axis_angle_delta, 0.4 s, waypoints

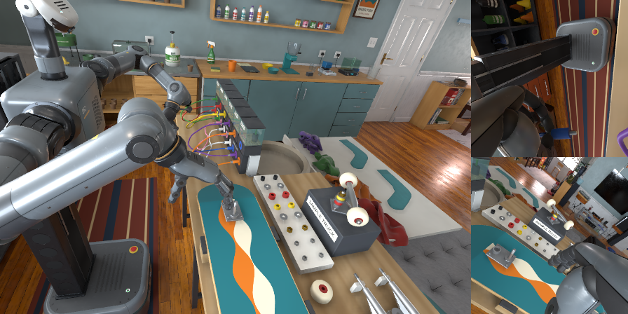R 445 -420 1174, 0 -1 -100, 100 0 0, 96, tips 17 -13 122, 29 106 123, 6 107 125, -18 107 121. L 368 46 1031, 19 -86 -47, 84 -10 53, 0, tips 16 -36 107, 24 -52 108, 6 -45 63, -14 -43 56. Base. Camera 394 -825 1570, 24 79 -56, 97 -21 12

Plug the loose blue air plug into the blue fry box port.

right position: 0.0 0.0 0.0; thumb: 0.0 0.0 0.0
left position: 3.7 -1.8 2.5; rotation: 0.86 -0.49 -0.14 25.4; gripper: 0.0; thumb: 0.3 -1.1 -0.5; index: -0.1 1.0 -0.7; middle: 0.0 0.0 0.0; ring: 0.0 0.0 0.0
base: 0.0 0.0 0.0
